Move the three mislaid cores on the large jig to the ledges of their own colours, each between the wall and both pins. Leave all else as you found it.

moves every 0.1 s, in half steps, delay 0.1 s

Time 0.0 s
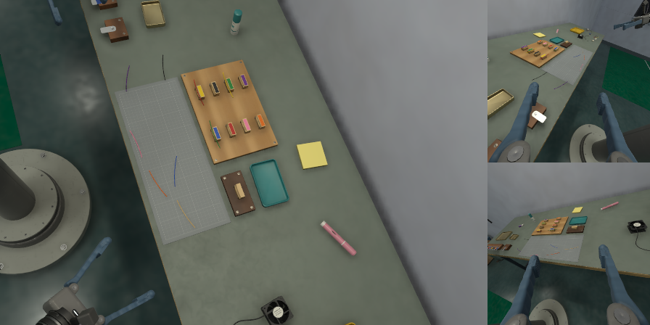C567 R481740283558547566567519428124e375755257 L434757451558544431426493433124e316719518

hold
Re490488490
Re477470473
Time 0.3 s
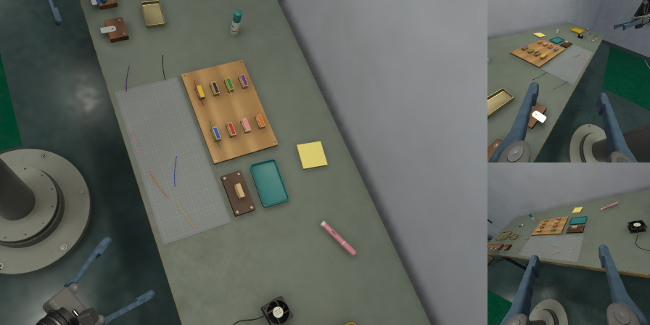C567 R481740283558547566567520428124e374755256 L434757451558544431426493433124e316719518

Re463452460
Re458442453
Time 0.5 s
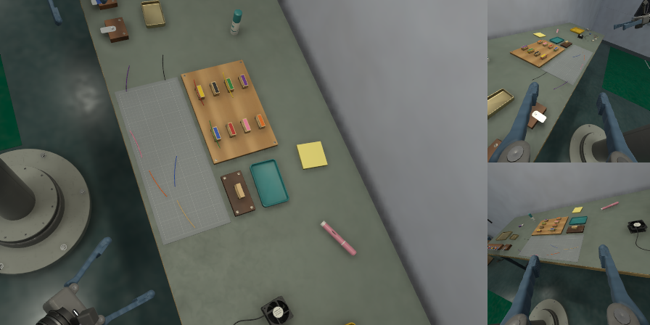C567 R481740283558547566567519428124e372751253 L434757451558544431426493433124e316719518

Re458436453
Re462432454
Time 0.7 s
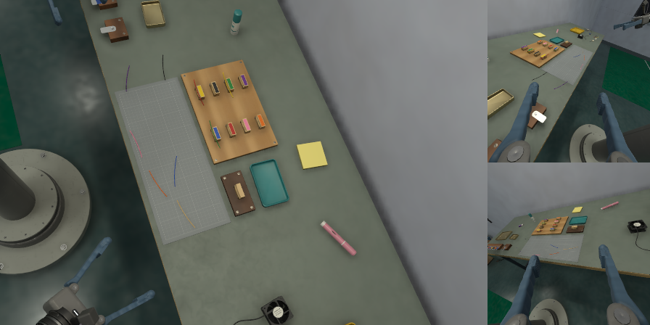C567 R481740283558547566567519428124e368746249 L434757451558544431426493433124e316719518

Re464428456
Re467424459
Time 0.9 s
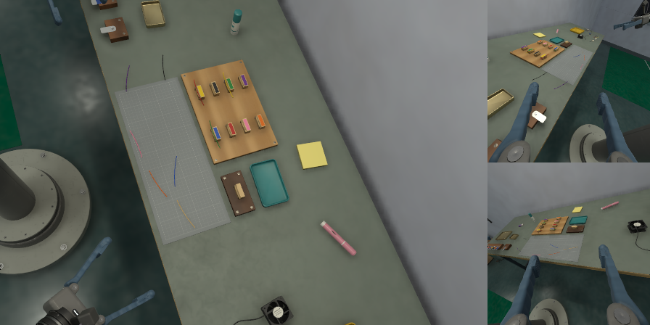C567 R481740283558547566567520428124e365740245 L434757451558544431426493433124e316719518

Re471422460
Re475420463
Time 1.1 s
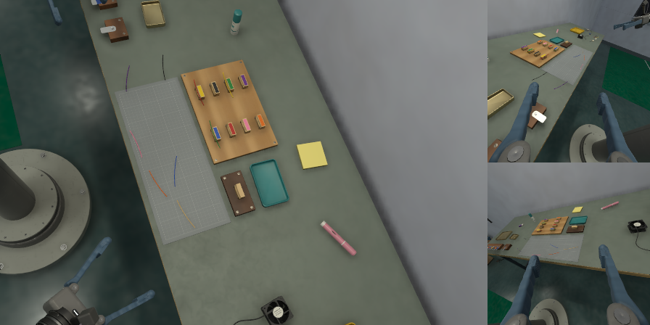C567 R481740283558547566567520428124e363734242 L434757451558544431426493433124e316719518

R500500500500500498480e480420468
R504502513503498494500e485450481
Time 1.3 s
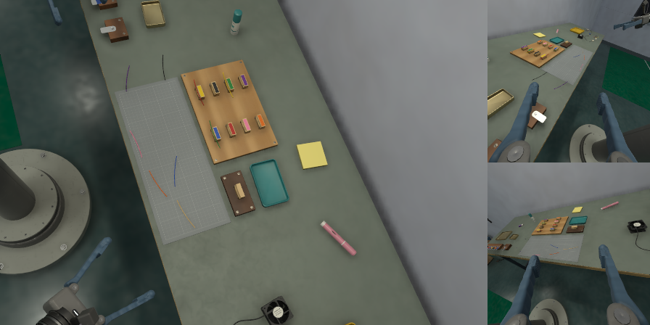C567 R481740283558547566567519428124e361727239 L434757451558544431426493433124e316719518

R509506530509496487500e494496501
R514508554518496479500e498548522
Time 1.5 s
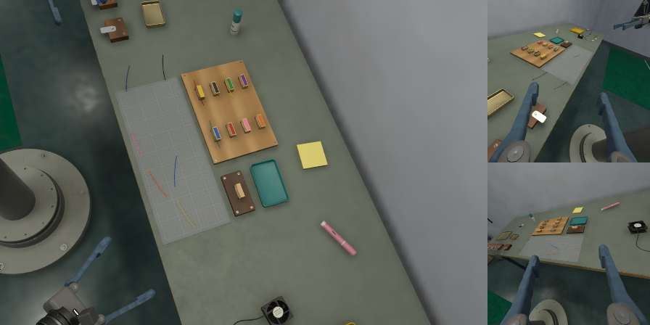C567 R481741285559545568568519429124e360724238 L434757451558544431426493433124e316719518

R519512571526494470500
R523514584533496468500
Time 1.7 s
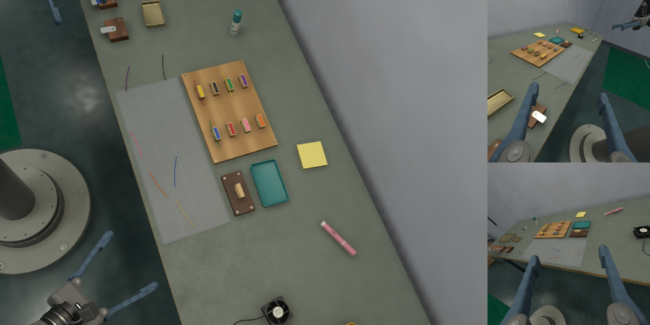C567 R482741290561536571570518431124e360730241 L434757451558544431426493433124e316719518

R526516590537498468500
R525516594540502473500
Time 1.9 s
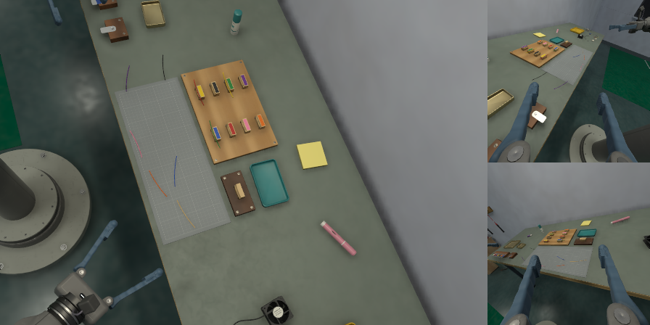C567 R485743298563522575573518434105e361740246 L434757451558544431426493433124e316719518

R524516596541506477500
R526516597542510482500
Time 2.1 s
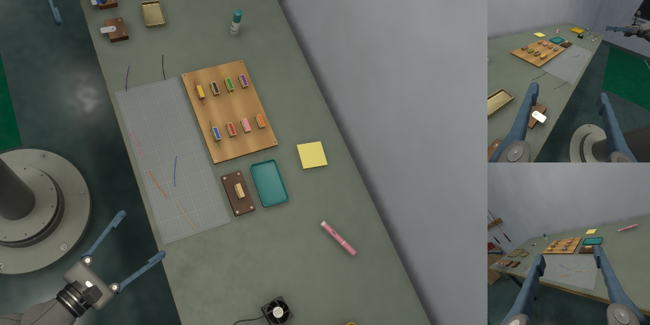C567 R487744305565509576573521435104e362750253 L434757451558544431426493433124e316719518

R526516597543512488500
R526518597542514494500
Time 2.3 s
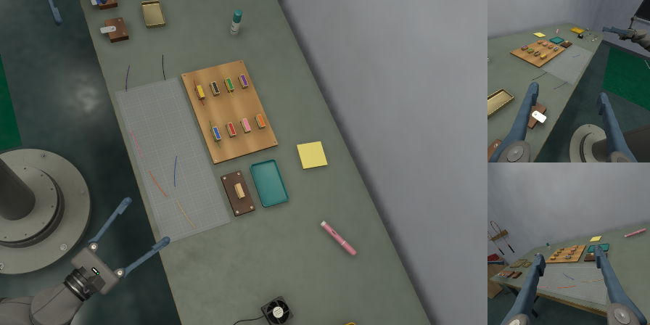C567 R489746313567496574572525436104e362759262 L434757451558544431426493433124e316719518

R526518597539516497500
R526520597536516503500
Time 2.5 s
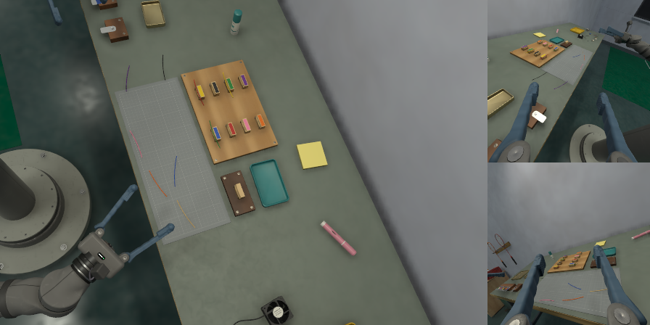C567 R491747321570487570570532436104e363766272 L434757451558544431426493433124e316719518

R527520595535518507500
R527520595532518512500
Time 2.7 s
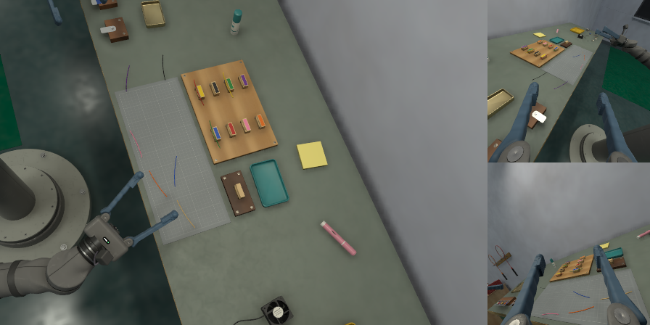C567 R494749329574481565566540436104e363771281 L434757451558544431426493433124e316719518

R527522595530518516500
R527522595523516519500
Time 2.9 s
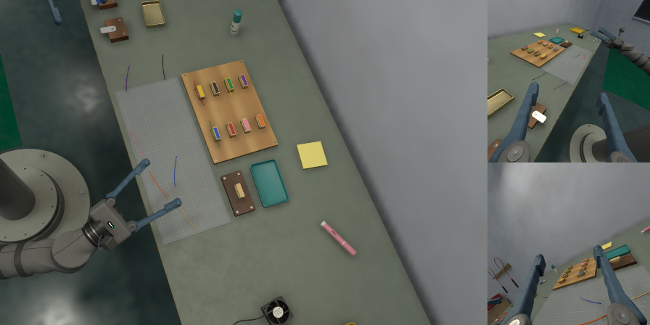C567 R496750337578478559561548437104e363775288 L434757451558544431426493433124e316719518

R527524595518514522500
R525518584512512521500e561476426
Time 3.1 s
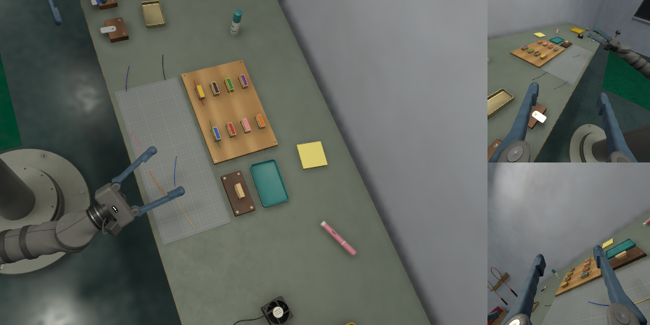C567 R498752345582480554555555438104e365776291 L434757451558544431426493433124e316719518

R517512570509508518500e597442364
R512512553505506515500e619424347
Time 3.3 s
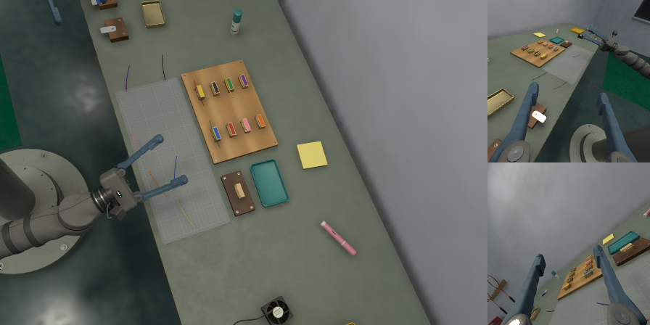C567 R500753352584482551550560438104e371773282 L434757451558544431426493433124e316719518

R509518547503506515500e615432388
R516524556498506520500e616448437
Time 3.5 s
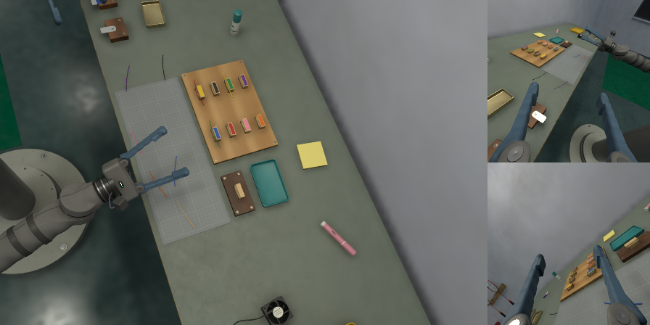C567 R501754357585485550547563439104e381767271 L434757451558544431426493433124e316719518

R521526573494506523500e619464476
R524530586487502528500
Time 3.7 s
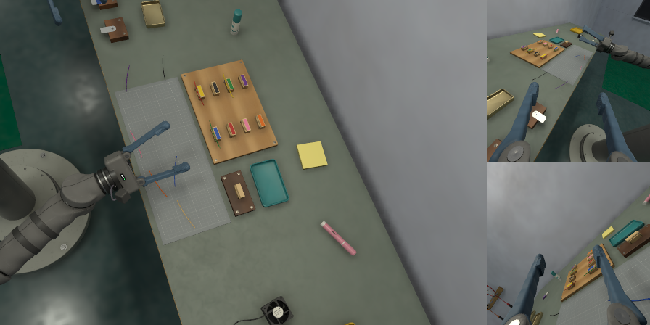C567 R503756362587490548542566437104e390764268 L434757451558544431426493433124e316719518

R525532592480500529500
R525534594474498530500
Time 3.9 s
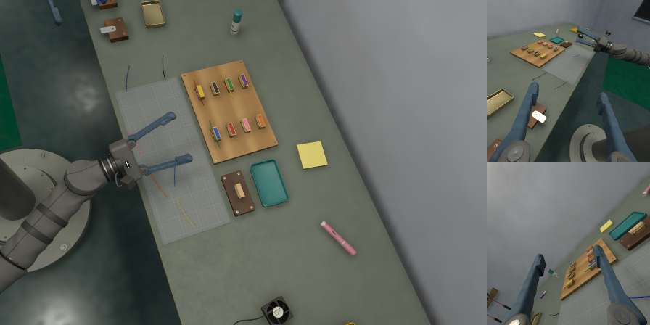C567 R505759370588499548537566434104e401762269 L434757451558544431426493433124e316719518

R524534596470494529500
R521534596465492526500
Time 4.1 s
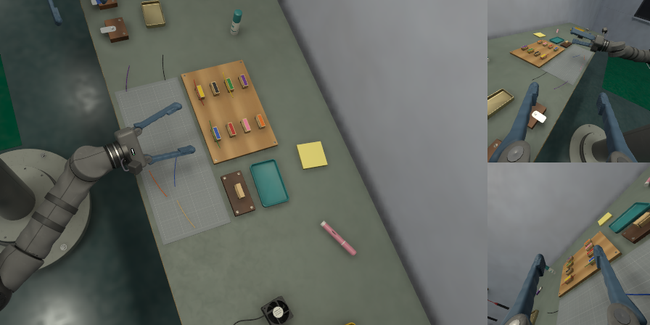C567 R507761378587510548532563429104e411761273 L434757451558544431426493433124e316719518

R521534592461490525500
R520534587457488522500
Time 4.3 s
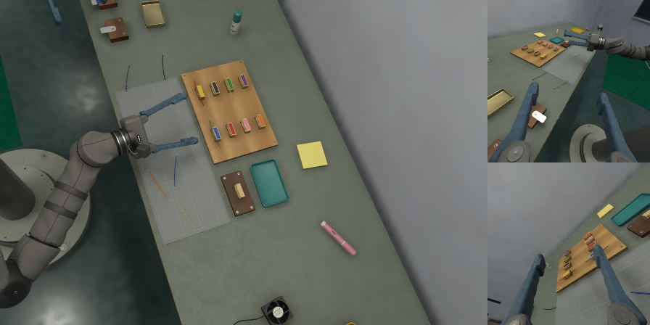C567 R509764385585521548529557424104e420759278 L434757451558544431426493433124e316719518

R518532585455488522500
R517530581455488520500
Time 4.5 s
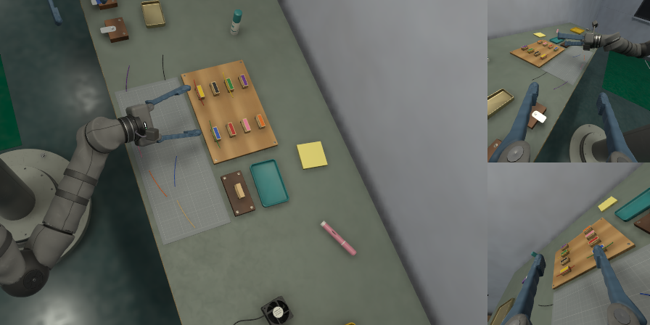C567 R511767392582532548529549418104e428757284 L434757451558544431426493433124e316719518

R516530576455488520500
R515528570455488520500
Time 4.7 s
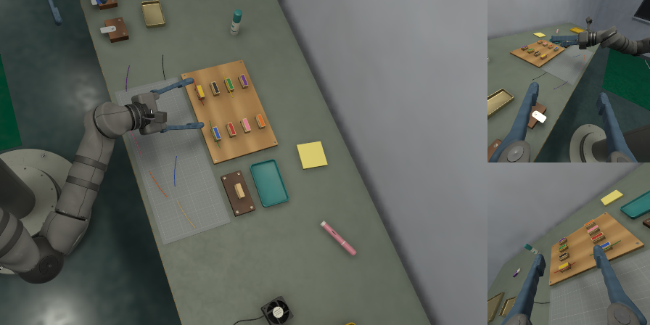C567 R512770399579542545529540413104e435756291 L434757451558544431426493433124e316719518

R514528566454488518500
R513526561454488518500
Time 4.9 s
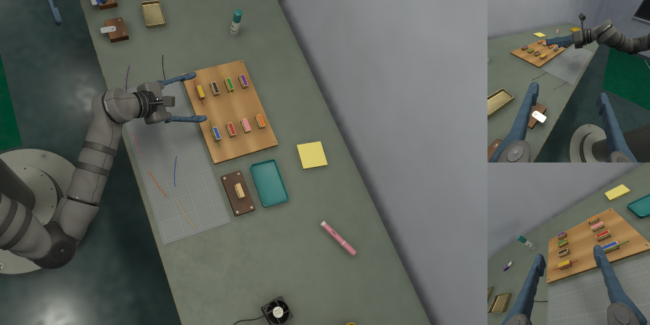C567 R514772404575552542530530409104e440754299 L434757451558544431426493433124e316719518

R513526559454490516500
R513524551458490516500
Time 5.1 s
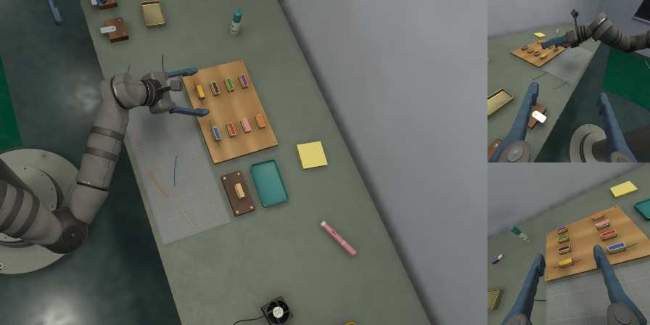C567 R515774410571560537532519407104e445752307 L434757451558544431426493433124e316719518

R510522545463492513500
R508518534469494512500
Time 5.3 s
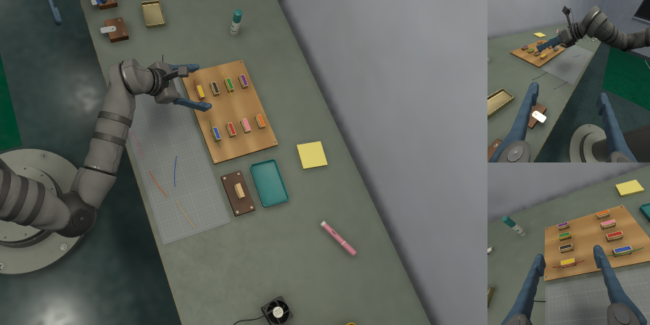C567 R516776414568567531534509406104e448749315 L434757451558544431426493433124e316719518

R505512525476496508500
R503506515485498505500
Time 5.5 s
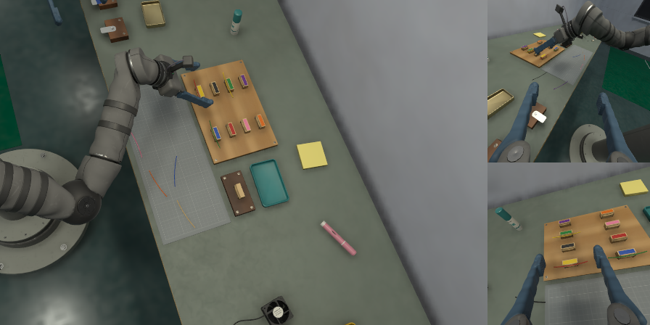C567 R516778416565571527535503406104e449748321 L434757451558544431426493433124e316719518

R501504506
hold
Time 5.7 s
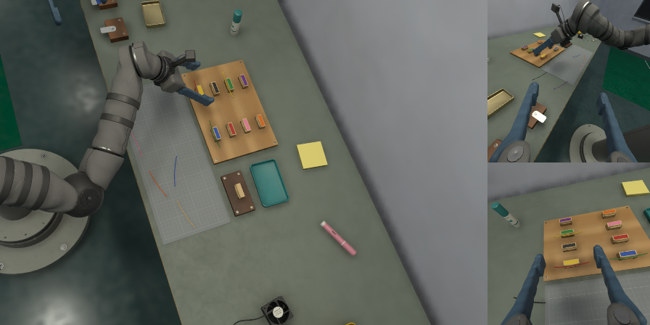C567 R516778417564572525535500407104e450747323 L434757451558544431426493433124e316719518

hold
hold
R500504500
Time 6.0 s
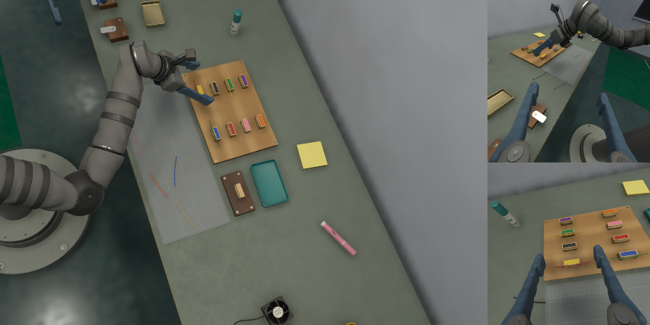C567 R516778417564573524535500406104e450747323 L434757451558544431426493433124e316719518

R500512500
R500526498
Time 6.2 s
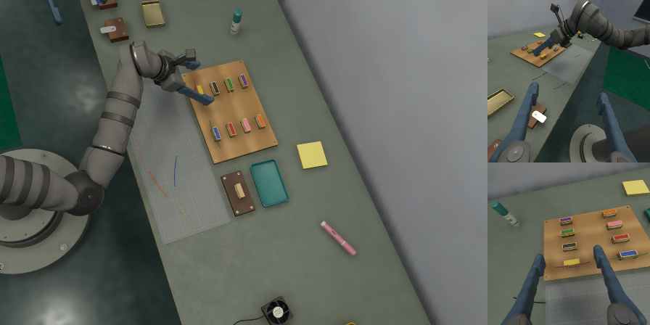C567 R516779417564573524535500406104e450747323 L434757451558544431426493433124e316719518

R500536498
R500540498500498500500
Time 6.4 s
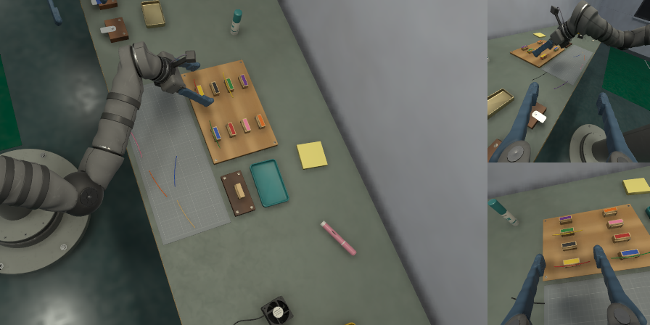C567 R517781417564573524535500406104e449748323 L434757451558544431426493433124e316719518

R498538498
R498530498
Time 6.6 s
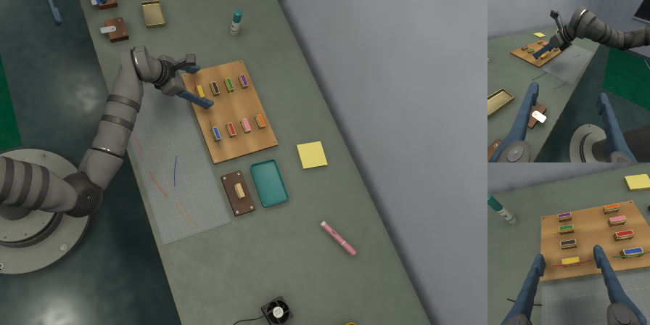C567 R517785417564573525536500407104e449749322 L434757451558544431426493433124e316719518

R498520498
R500510500
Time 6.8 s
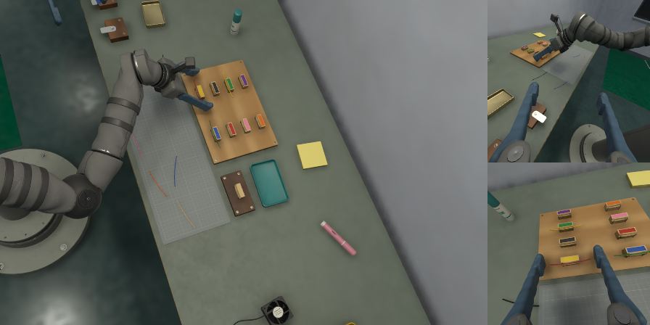C567 R516787416564573525536500407104e448749322 L434757451558544431426493433124e316719518

hold
hold
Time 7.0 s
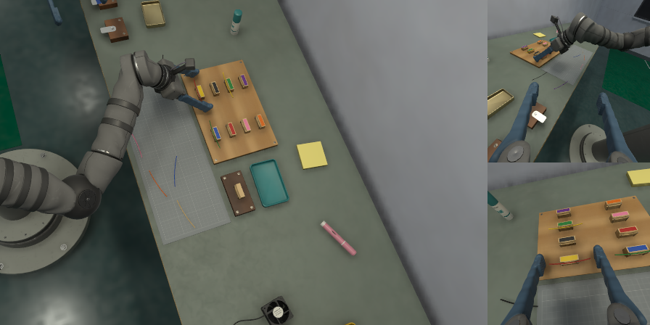C567 R516787416564573525536500407104e448749322 L434757451558544431426493433124e316719518

R500500500500500500482
hold
hold
